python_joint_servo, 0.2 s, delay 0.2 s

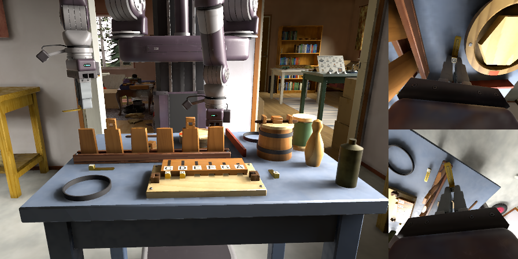R joints 30 9 53 118 -45 0 -110, 253 -301 159, 1 0 -100, -82 -57 0, 11. L joints -32 43 58 97 0 -18 108, 240 75 13, 1 0 -100, -97 25 -1, 11. Torso joints 794. Base. Camera 1037 -78 299, -96 10 -28, 11 99 -1
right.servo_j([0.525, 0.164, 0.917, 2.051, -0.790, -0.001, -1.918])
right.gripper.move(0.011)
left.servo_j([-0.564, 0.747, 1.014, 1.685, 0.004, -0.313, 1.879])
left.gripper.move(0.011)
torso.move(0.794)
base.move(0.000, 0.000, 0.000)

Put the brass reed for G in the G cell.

right.servo_j([0.526, 0.163, 0.918, 2.051, -0.790, -0.001, -1.918])
right.gripper.move(0.000)
left.servo_j([-0.565, 0.590, 0.991, 1.821, 0.006, -0.270, 1.878])
left.gripper.move(0.000)
